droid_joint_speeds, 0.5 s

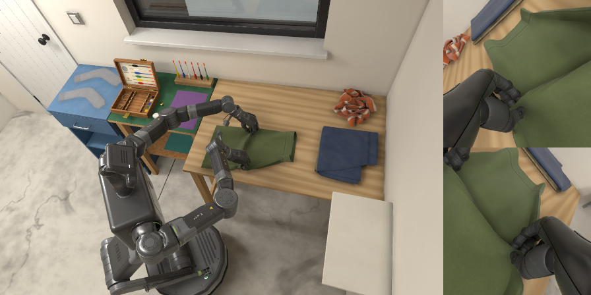R joints 82 -8 -94 71 42 -92 103, 520 115 18, 0 0 -100, 94 -35 0, 0, tips 17 48 120, 22 60 125, 4 60 125, -13 55 122, -28 57 109. L joints 68 39 -59 61 83 -58 -29, 644 269 19, 1 0 -100, -76 65 -1, 1, tips 16 -43 122, 21 -60 125, 4 -59 125, -13 -56 122, -27 -56 109. Torso joints 247. Base. Camera 303 -658 1401, 10 55 -83, 91 -39 -15

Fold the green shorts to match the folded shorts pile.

[0.07, 0.01, 0.07, 0.06, 0.04, -0.09, -0.03, 1.00, -0.001, 0.002, -0.002, -0.002, -0.002, 0.001, -0.001, -0.002, -0.002, 0.000, -0.002, 0.000, 0.000, -0.003, 0.000, 0.06, 0.03, 0.02, 0.08, -0.01, -0.09, 0.07, 1.00, -0.001, -0.002, -0.001, 0.001, 0.002, -0.001, 0.000, 0.000, 0.000, 0.000, 0.000, 0.000, 0.000, 0.000, 0.000, 0.000, 0.000, 0.000, 0.000]
